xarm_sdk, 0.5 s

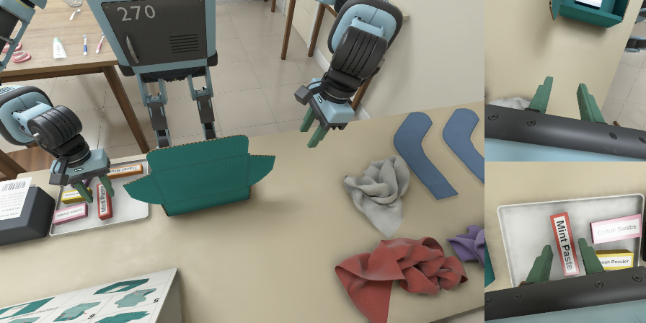R 473 -231 43, 26 4 -97, 14 -99 0, 42. L 518 305 193, -2 -17 -99, -100 1 2, 40. Base. Camera 869 43 627, -57 16 -80, 24 97 2
right.set_servo_cartesian([473.0, -230.8, 43.1, -179.7, -15.2, 7.7])
right.set_gripper_position(327)
left.set_servo_cartesian([518.3, 305.4, 193.2, 178.8, -9.8, -90.4])
left.set_gripper_position(310)
base.move(0.0, 0.0, 0.0)

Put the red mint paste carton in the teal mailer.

right.set_servo_cartesian([472.3, -230.8, 23.5, -179.8, -15.3, 7.7])
left.set_servo_cartesian([518.1, 305.4, 193.5, 178.8, -9.8, -90.4])
base.move(0.0, 0.1, 0.0)
